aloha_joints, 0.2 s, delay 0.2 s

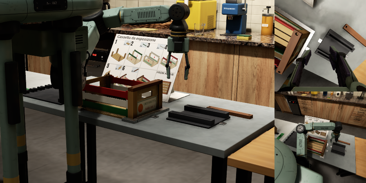R joints -33 114 77 105 63 96 -109, 635 -189 160, 0 0 -100, 54 -84 0, 56. Torso joints 590. Base. Camera -872 -1167 522, 77 60 -24, 62 -79 1
[-0.575, 1.988, 1.339, 1.825, 1.105, 1.676, -1.897, 0.47, 0.590, 0.000, 0.000, 0.000]

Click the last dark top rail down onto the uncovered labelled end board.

[-0.386, 1.974, 1.422, 1.603, 1.165, 1.695, -2.141, 0.47, 0.590, 0.000, 0.000, 0.000]
